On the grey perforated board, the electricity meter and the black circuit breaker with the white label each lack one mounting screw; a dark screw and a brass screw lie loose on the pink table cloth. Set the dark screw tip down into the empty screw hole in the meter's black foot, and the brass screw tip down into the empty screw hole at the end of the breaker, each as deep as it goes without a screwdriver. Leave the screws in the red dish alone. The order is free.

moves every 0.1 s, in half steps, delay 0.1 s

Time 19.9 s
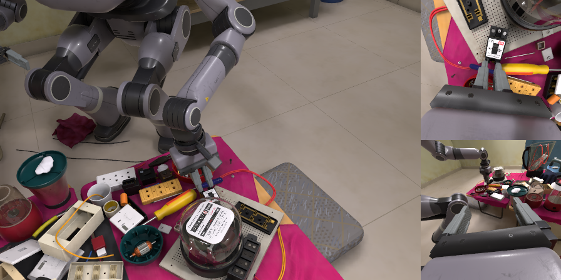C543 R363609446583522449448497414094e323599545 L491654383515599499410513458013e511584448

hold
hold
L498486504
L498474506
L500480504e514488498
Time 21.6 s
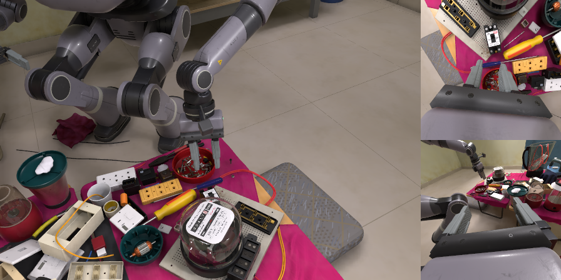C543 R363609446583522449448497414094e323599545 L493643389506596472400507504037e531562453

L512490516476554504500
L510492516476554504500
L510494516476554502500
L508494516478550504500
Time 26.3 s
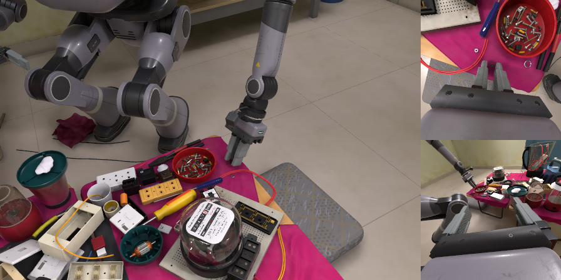C543 R363609446583522449448497414094e323599545 L509662410466590472437500578018e537549458

hold
hold
hold
L502500500500498500497
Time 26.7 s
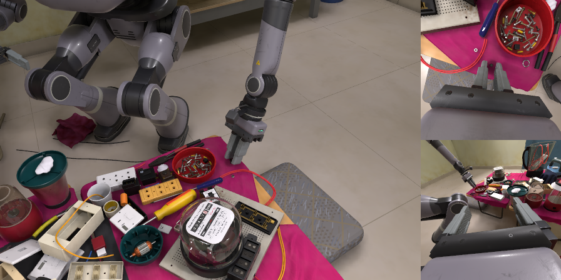C543 R363609446583522449448497414094e323599545 L509661410466590472437500578018e537548458

L502500500500498500496
hold
hold
L500500500500500500497
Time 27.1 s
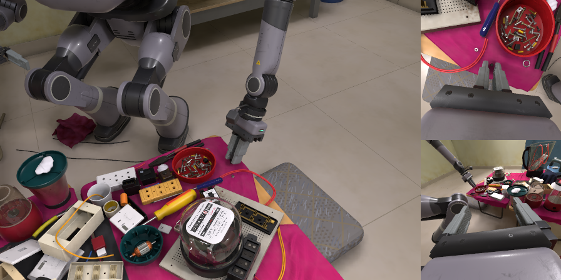C543 R363609446583522449448497414094e323599545 L509661410466590472437500577014e537548458

hold
L500500500500500500497
hold
L500500500500500500497
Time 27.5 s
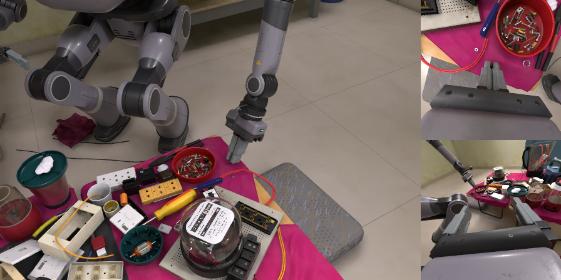C543 R363609446583522449448497414094e323599545 L509661410466590472437500577007e537548458

hold
hold
L500500500500500500508
hold
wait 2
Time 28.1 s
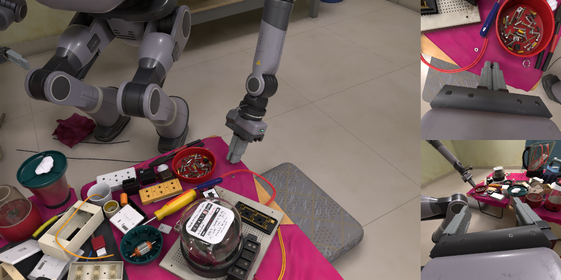C543 R363609446583522449448497414094e323599545 L509661410466590472437500577006e537548458

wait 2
L500496500500500500505
L500490500
L500478500500498500500
L500464496500494500500
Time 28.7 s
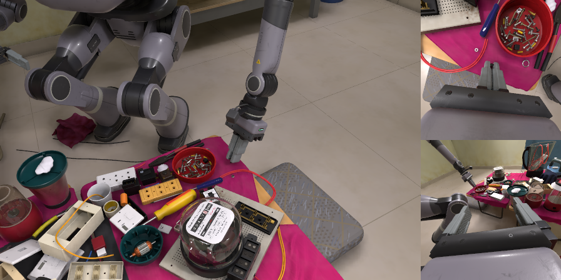C543 R363609446583523449448497414094e323599545 L509660410466590472436500577007e537545457

L506448482500486500500
L510442464500480502500
L512460450500480502500
L513484442502482500500
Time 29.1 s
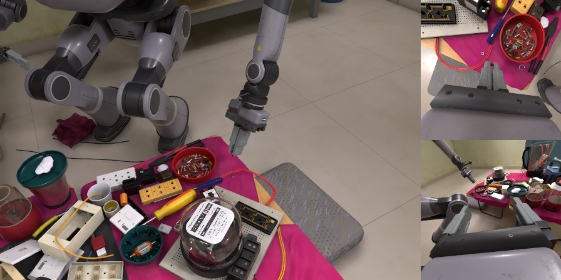C543 R363609446583522449448497414094e323599545 L510649405469590468428500569006e538537456

L513494440500484500500
L513494438500484500500
L515496438500484500500
L515496440500484500500
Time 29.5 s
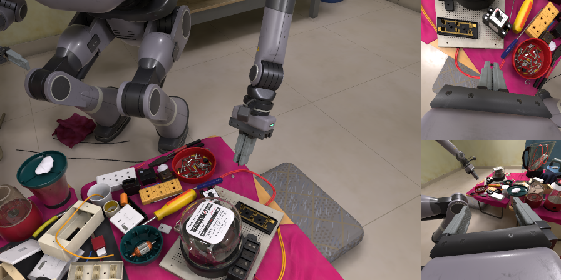C543 R363609446583522449448497414094e323599545 L513647393473590465421500561006e537541456

L513494440500484500500
L515494436500482500500
L519494418498478498500
L523492400498474498500
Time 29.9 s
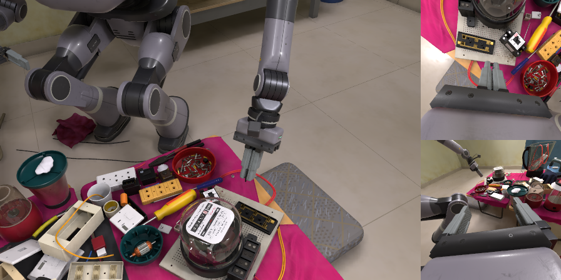C543 R363609446583523449448497414094e323599545 L517646378478590462413499549006e534552453

L517500410500478500500
L509512430500486500500
L499524448498492498500
L492532460
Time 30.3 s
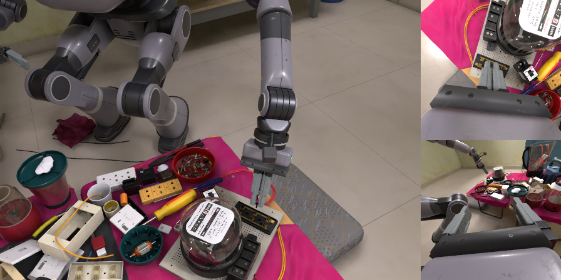C543 R363609446583523449448497414094e323599545 L521647360484590459407499536006e525564444

L490530472
L492524480
L496512490500500500500
hold
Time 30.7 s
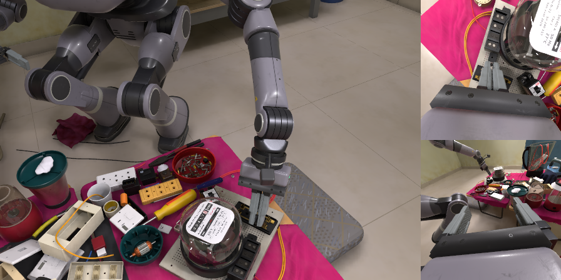C543 R363609446583523449448497414094e323599545 L519653354484590459407500536006e518569439

hold
hold
hold
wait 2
L498502492
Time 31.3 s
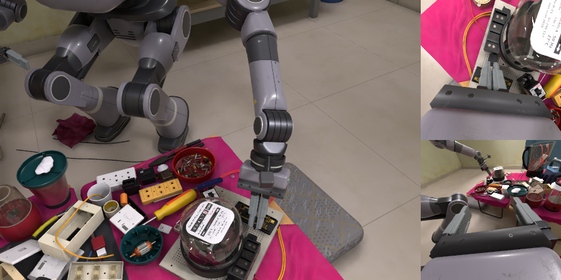C543 R363609446583523449448497414094e323599545 L519653354484590459407500536006e518569439

L494504484
L492506482
L494508486
L496508492
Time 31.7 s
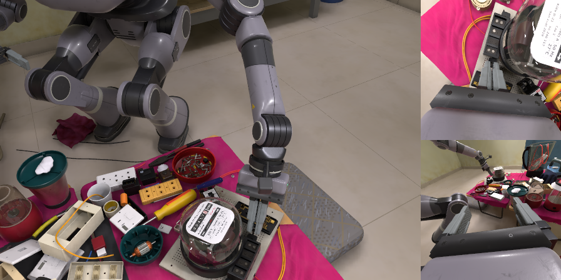C543 R363609446583523449448497414094e323599545 L517655351484590459407500536006e513571436

L498508498
hold
hold
hold
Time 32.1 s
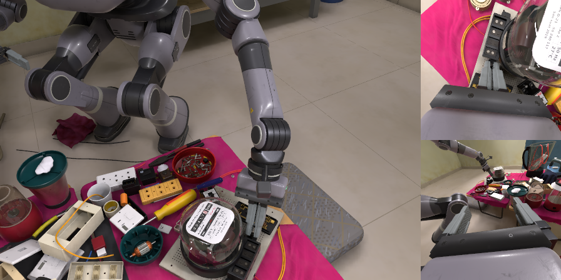C543 R363609446583522449448497414094e323599545 L517656351484590459407500536006e512572435

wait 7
L500502500
L500504500
L500504498
L500504498
L500504500
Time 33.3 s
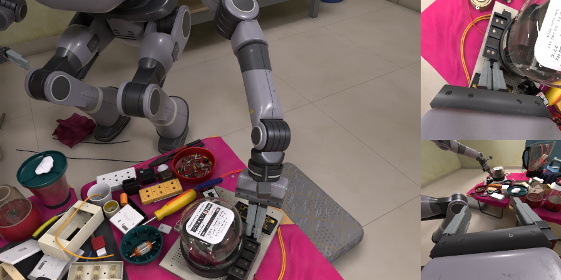C543 R363609446583522449448497414094e323599545 L517656351484590459407500536006e511572435

L500504500
L500504500
L500504500
L500504500
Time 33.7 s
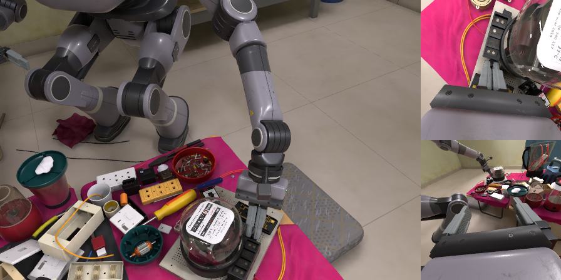C543 R363609446583522449448497414094e323599545 L517657351484590459406500535006e510573434

L500504500
L500504500
L500504500
hold
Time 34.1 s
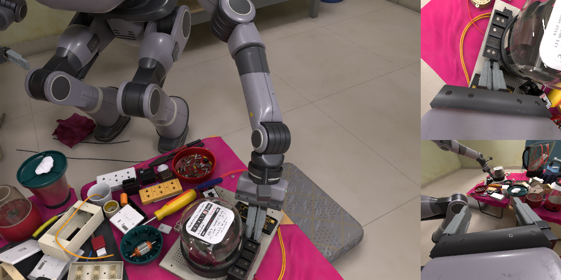C543 R363609446583522449448497414094e323599545 L517658351484590459407500535006e509573434

hold
hold
L500500500500500500510
L500500500500500500507
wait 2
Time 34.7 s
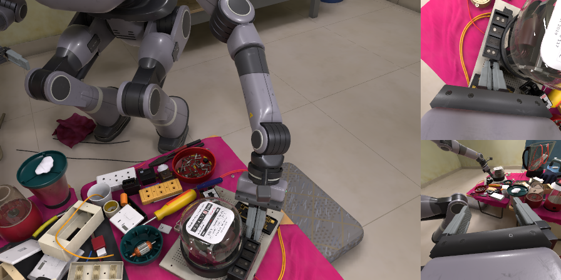C543 R363609446583522449448497414094e323599545 L517658351484590459407500535013e509573434

hold
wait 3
L502494502
L502484504
L504470510500500498524
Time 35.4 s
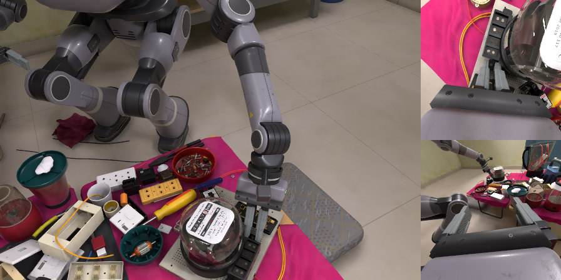C543 R363609446583522449448497414094e323599545 L517657351484590459407500535013e511572435

L504460514
L508446518
L510434526
L514430538500500502519
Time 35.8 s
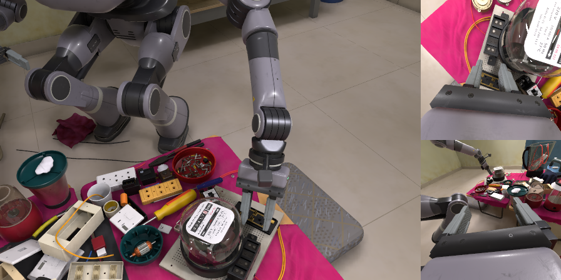C543 R363609446583522449448497414094e323599545 L519647354486590459406501535037e524563442

L518438550
L518452548
L512468536
L506484520
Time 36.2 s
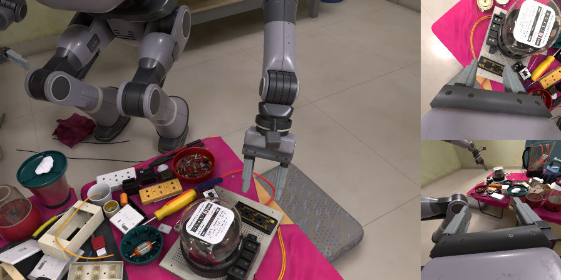C543 R363609446583522449448497414094e323599545 L522635364485590458406501535056e534550450

hold
hold
hold
hold
